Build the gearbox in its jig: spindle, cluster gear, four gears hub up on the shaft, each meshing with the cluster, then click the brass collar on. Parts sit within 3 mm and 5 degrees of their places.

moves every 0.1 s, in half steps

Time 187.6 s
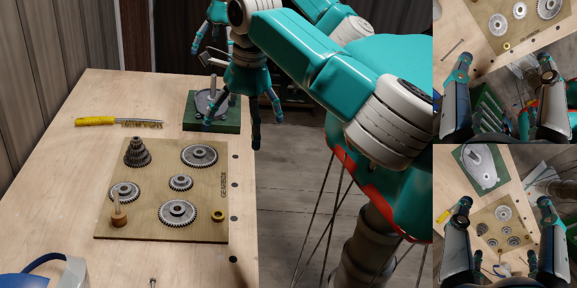C536 R513612500500600500527500404126t500427623i572500623m500572623r428500623e549572562 L523612420500600500474500597126t500573623i573500623m500427623r427500623e563571360

R503498501 L503498501
B501500505
B503500519
R499498498 B504500538
L500498496 B506501552
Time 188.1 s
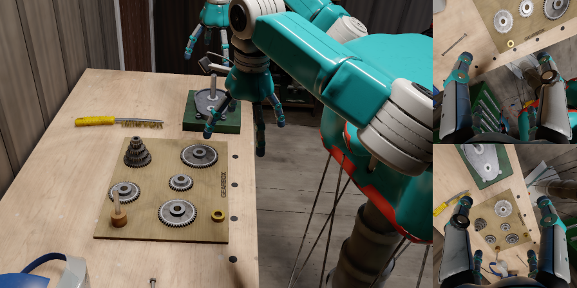C536 R508612492500600500534500406126t500427623i572500623m500572623r428500623e541572558 L524612413500600500467500594126t500573623i573500623m500427623r427500623e567572357

L500498496 B507503559
R498498496 B508504559
B507506551
R503496501 B506508535
B504510520
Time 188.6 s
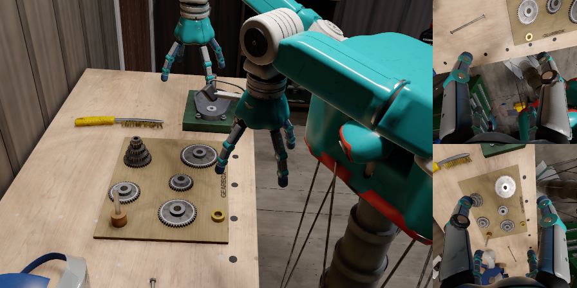C536 R497612469500600500552500414126t500427623i572500623m500572623r428500623e515572539 L527612394500600500450500586126t500573623i573500623m500427623r427500623e582572348

hold
R505496506 L503496507
hold
L500498500
hold
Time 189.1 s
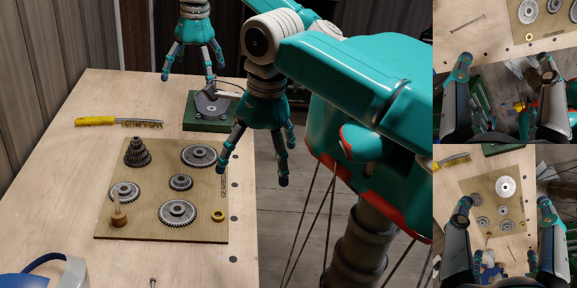C536 R497612469500600500552500414126t500427623i572500623m500572623r428500623e514572539 L528612394500600500450500586126t500573623i573500623m500427623r427500623e582572348

hold
L503496501
hold
hold
hold
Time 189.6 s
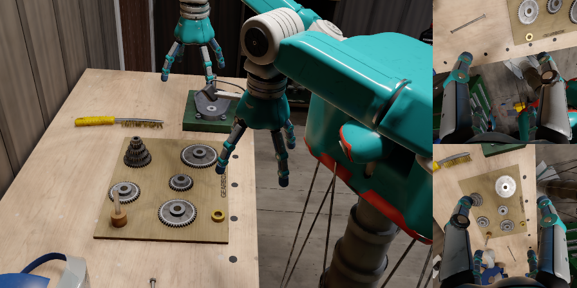C536 R497612469500600500552500414126t500427623i572500623m500572623r428500623e514572539 L528612394500600500449500586126t500573623i573500623m500427623r427500623e582572348

R487512482500496500500t500507500i494500500m500494500r506500500 L518498476 B500500500
R470526459500494500500t500512500i488500500m500488500r512500500 L536498450
R456538439500492500500t500511500 L551496425
R444546427500492500500t500509499i490500499m500490499r510500499 L554498413
R438552425501492502500t500506500i490500500m500490500r510500500 L556498412
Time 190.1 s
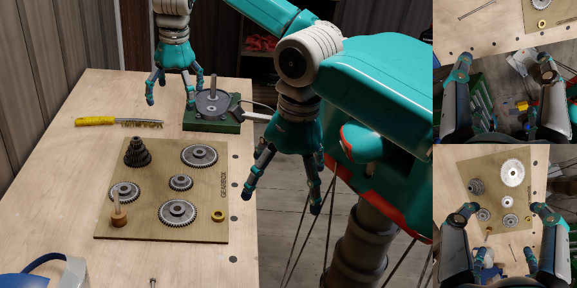C536 R486622455501600500557500418105t500441623i559500623m500559623r441500623e507574527 L539612377499600500449499586126t500573623i573500623m500427623r427500623e593572334

R441550426499492503500t500506500i489500500m500489500r511500500 L556498421
R443550425498492501500t500505500i488500500m500488500r512500500 L547496436
R443550425500492500500t500506500i489500500m500489500r511500500 L531496457
R441552426501492502500t500507500i489500500m500489500r511500500 L515498480
R440552424499492503500t500508500i488500500m500488500r512500500
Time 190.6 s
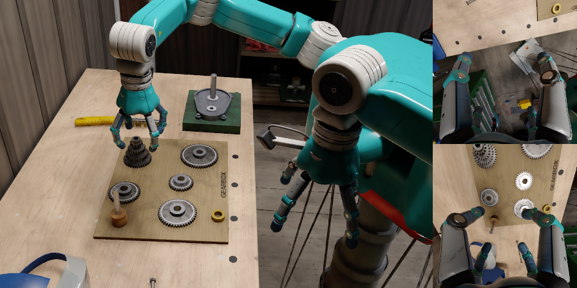C536 R469637434501600501563500423080t500450623i543500623m500543623r457500623e499582502 L547612364500600500450500586126t500573623i573500623m500427623r427500623e605574322

R441550426498492501500t500508500i488500500m500488500r512500500
R446550432498492501500t500508500i488500500m500488500r512500500
R461546450499492503500t500510500i488500500m500488500r512500500
R477538469t500512500i487500500m500487500r513500500
R490524487499498503500t500512500i488500500m500488500r512500500
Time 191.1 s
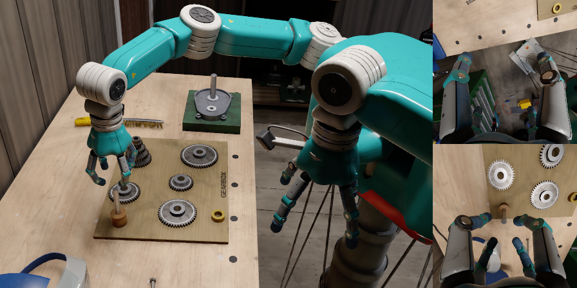C536 R458650419500600500568500427048t500464623i526500624m500526624r474500624e498593480 L547612364500600500449500586126t500573623i573500623m500427623r427500623e605574322

R499512498t500512500i494500500m500494500r506500500
R501504502t500513500i495500500m500495500r505500500
R501502502500500500500t500503499i494500498m500494498r506500498
Rt500511495i481500491m500481491r519500491
Rt500503499i497500499m500497499r503500499
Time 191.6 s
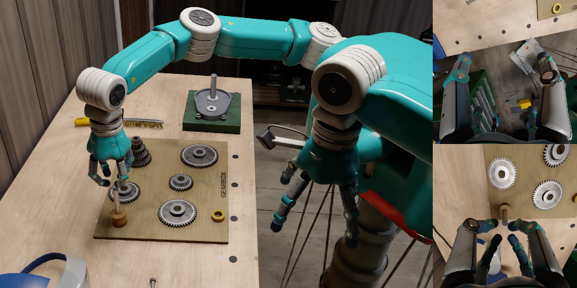C536 R458651419500600500568500427020t500479621i512500620m500512620r488500620e498595480 L547612364500600500449500586126t500573623i573500623m500427623r427500623e605574322

Rt500511497i489500495m500489495r511500495
Rt500497502i510500504m500509504r491500504
Rt500500501i502500501m500502501r498500501
Rt500497503i509500504m500510504r490500504
R503494501m500506502r494500502 L503496501
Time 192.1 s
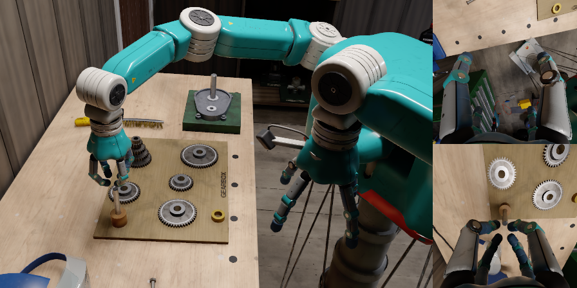C536 R458651419500600500568500427023t500480623i516500622m500516622r484500622e498595480 L547612364500600500449500586126t500573623i573500623m500427623r427500623e605574322

R504492503t500500501 L504494503
hold
L503496501
Ri501500500
hold
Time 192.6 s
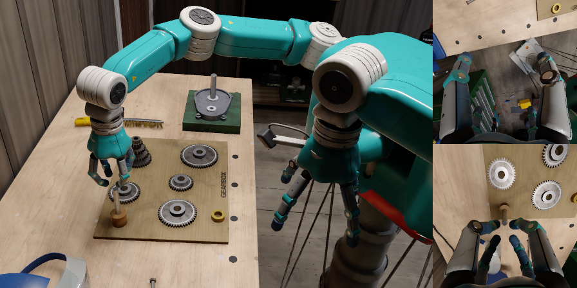C536 R458651420500600500568500427026t500480623i519500623m500519623r481500623e498594480 L547612364500600500450500586126t500573623i573500623m500427623r427500623e605574322

R503508501
R503526501
R501544502
R500556500
R501554502
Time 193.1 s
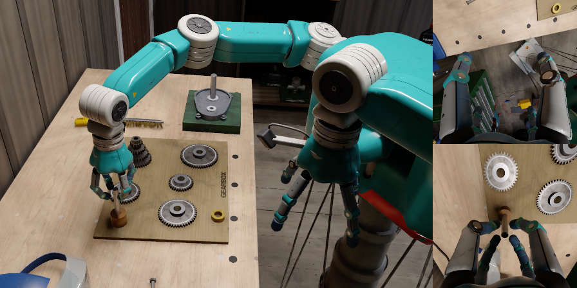C536 R458662420500600500568500427026t500480623i520500623m500519623r481500623e498599480 L547612364500600500449500586126t500573623i573500623m500427623r427500623e605574322

R501542502
R503528501
R502514499
R502504499
hold
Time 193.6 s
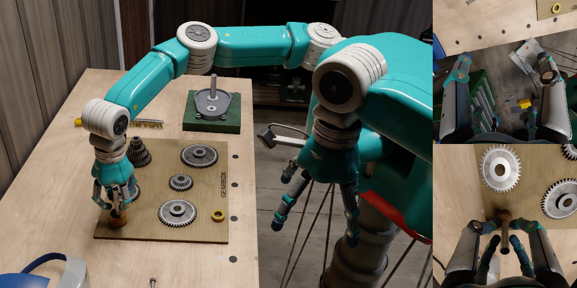C536 R458668419500600500568500427026t500480623i520500623m500519623r481500623e497603479 L547612364500600500450500586126t500573623i573500623m500427623r427500623e605574322

hold
R501500502t500505500i496500500m500496500r504500500
R501504502t500506500i495500500m500490500r510500500
Ri495500500m500492500r508500500
Rt500506500i494500500
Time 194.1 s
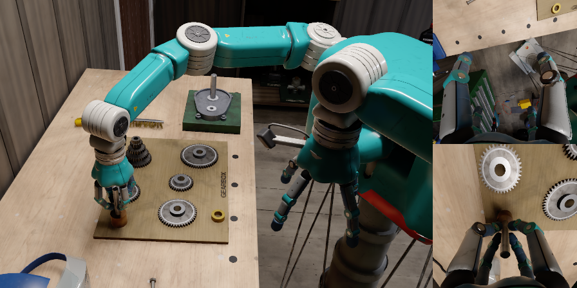C536 R458669420500600500568500427013t500486623i515500623m500513623r487500623e497604479 L547612364500600500450500586126t500573623i573500623m500427623r427500623e605574322

R502496499t500505500i494500500m500496500r504500500
Rt500501499i498500499m500498499r501500499
Rt500507496i490500494m500488494r511500494
Rt500512492i483500489m500481488r518500489
hold
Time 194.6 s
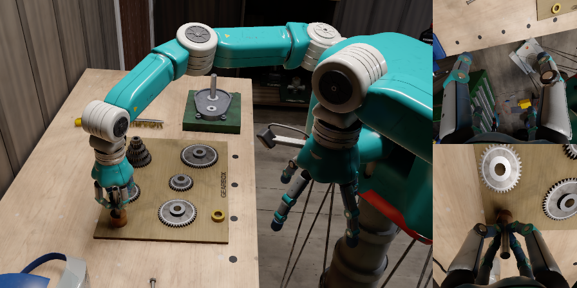C536 R458669419500600500568500427007t500489622i511500622m500509622r491500622e497604479 L547612364500600500450500586126t500573623i573500623m500427623r427500623e605574322

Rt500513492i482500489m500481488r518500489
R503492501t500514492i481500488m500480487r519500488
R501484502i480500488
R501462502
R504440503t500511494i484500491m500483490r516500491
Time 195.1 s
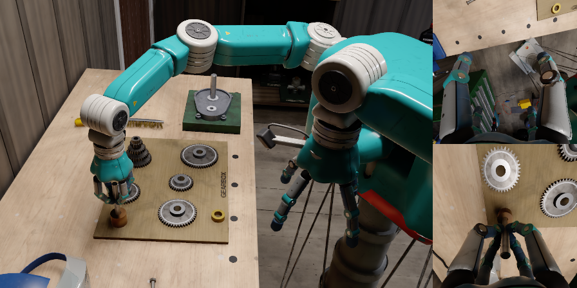C536 R458663419500600500568500427006t500490622i511500622m500509622r491500622e497602480 L547612364500600500450500586126t500573623i573500623m500427623r427500623e605574322

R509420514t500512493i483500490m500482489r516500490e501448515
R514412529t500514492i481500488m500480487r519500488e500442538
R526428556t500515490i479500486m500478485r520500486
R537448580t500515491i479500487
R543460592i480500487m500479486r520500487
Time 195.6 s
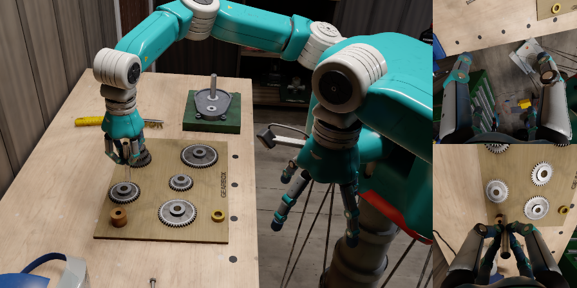C536 R464646434499600500568500427006t500490622i511500622m500509622r492500622e497588495 L547612364500600500450500586126t500573623i573500623m500427623r427500623e605574322

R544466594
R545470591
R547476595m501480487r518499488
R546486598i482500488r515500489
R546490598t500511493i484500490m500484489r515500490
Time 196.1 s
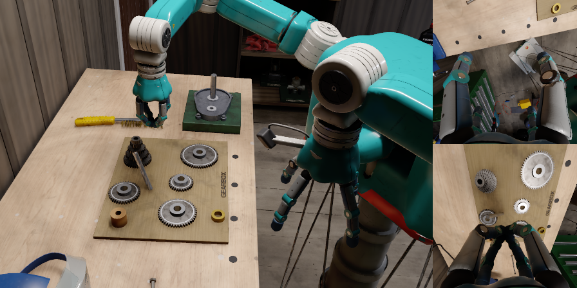C536 R476640460499600500568500427000t500493621i507500620m500506621r495500620e503582524 L547612364500600500450500586126t500573623i573500623m500427623r427500623e605574322

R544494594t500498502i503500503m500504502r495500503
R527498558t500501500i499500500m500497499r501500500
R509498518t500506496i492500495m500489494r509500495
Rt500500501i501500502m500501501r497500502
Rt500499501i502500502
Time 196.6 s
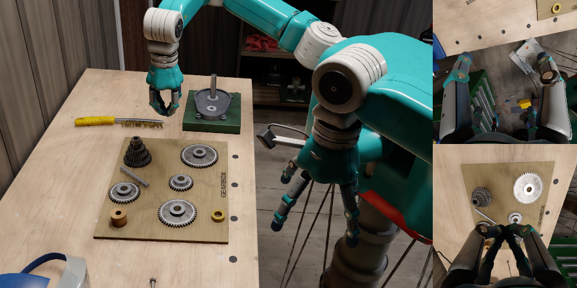C536 R480640470500600500568500427004t500491623i508500622m500508623r493500622e508582537 L547612364500600500450500586126t500573623i573500623m500427623r427500623e605574322

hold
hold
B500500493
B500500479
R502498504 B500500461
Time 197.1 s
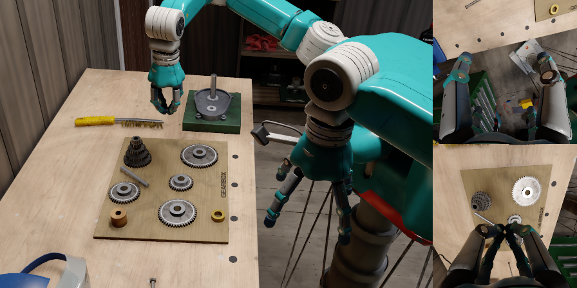C536 R482640475500600500565500424006t500490623i509500623m500509623r491500623e511582539 L544612367500600500453500588126t500573623i573500623m500427623r427500623e602574322

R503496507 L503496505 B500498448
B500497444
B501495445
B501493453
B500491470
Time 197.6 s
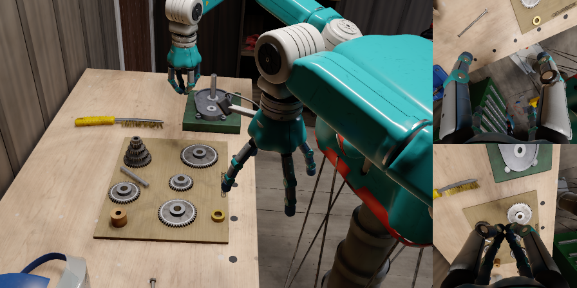C536 R490640499500600500550500413006t500490623i509500623m500509623r491500623e532582556 L531612380500600500471500596126t500573623i573500623m500427623r427500623e578574326

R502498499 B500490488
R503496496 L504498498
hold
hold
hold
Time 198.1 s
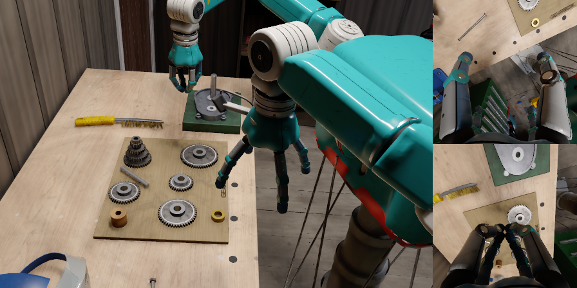C536 R490640500500600500548500412006t500490623i509500623m500509623r491500623e534582558 L529612381500600500472500596126t500573623i573500623m500427623r427500623e575574326

hold
R499490498t500495500i505500500m500505500r495500500 L516498477 B500500500
R498482496t500487500i514500500m500513500r486500500 L532496452
R492484493t500479500i521500500m500521500r478500500 L542498429
R491490491t500481500i520500500m500520500r479500500 L551496425
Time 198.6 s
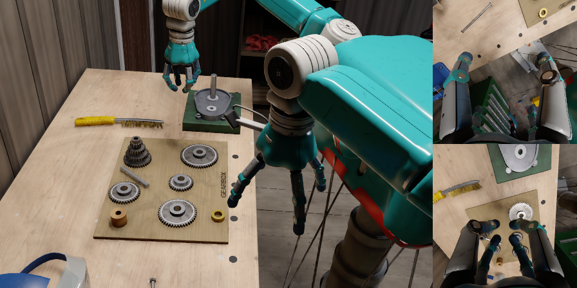C536 R488637498500600500548500412033t500476623i522500623m500522623r477500623e532582556 L536612369500600500472499596126t500573623i573500623m500427623r427500623e582575318

R487496491500492500500r486500500 L545496441
R478506486500480500500i508500500m500508500 L527498459
R472514482500472500500 L510498480
R471516481500466500500 L504498494
R470516479500464500500
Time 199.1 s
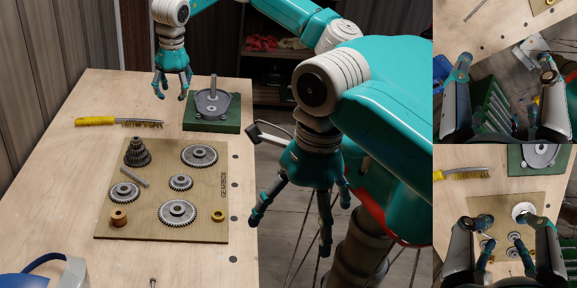C536 R482640493500600500568500426053t500467623i533500623m500533623r467500623e527583551 L541612362500600500472500596126t500573623i573500623m500427623r427500623e591577312

R469518477500464500500
R467520478498464501500
R467520478498464501500
R470520479501464502500
R469518477501464502500
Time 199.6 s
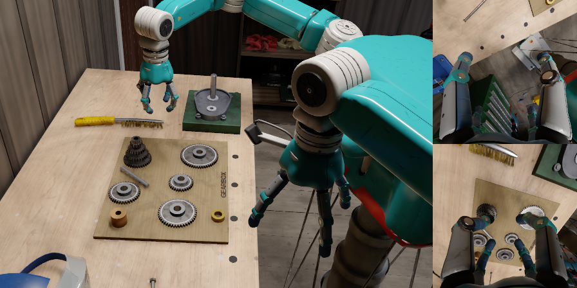C536 R473647487500600500589500454053t500467623i533500623m500533623r467500623e520588543 L541612362500600500472500596126t500573623i573500623m500427623r427500623e591577312

R469518477500464500500
R469520477500464500500
R469520477498464501500
R469520477498462501500
R473520480501462502500 L504496500
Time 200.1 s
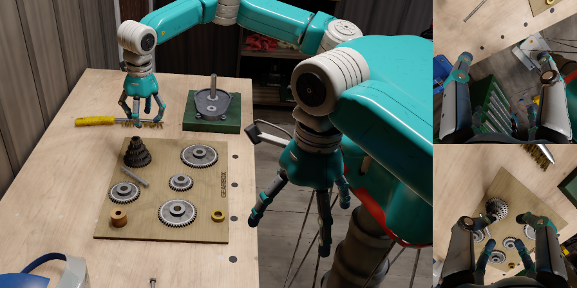C536 R463653481500600500599500487053t500467623i533500623m500533623r467500623e515593533 L541612362500600500472500596126t500573623i573500623m500427623r427500623e591577312

R476518482501464502500
R482518486500464500500
R487516491500466500500
R493514494500474500500
R498512496498482501500
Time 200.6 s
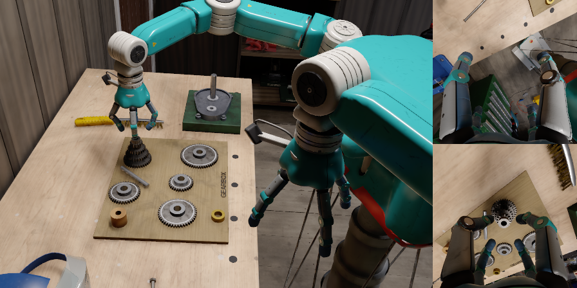C536 R459658477501600500599499517053t500467623i533500623m500533623r467500623e512598527 L541612362500600500472500596126t500573623i573500623m500427623r427500623e591576312

R500510500
R501508502501498502500
R503504501
R503502501500500500500
hold
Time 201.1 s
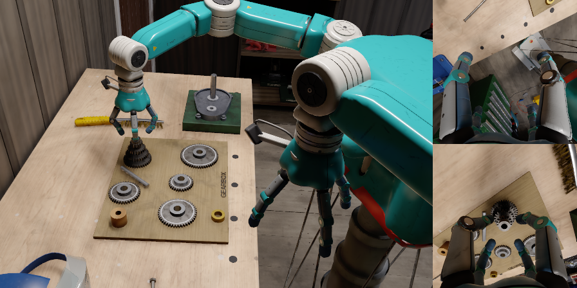C536 R459661478500600500598500519053t500467623i533500623m500533623r467500623e512599527 L541612362500600500472500596126t500573623i573500623m500427623r427500623e591576312

hold
R502496499
hold
hold
hold
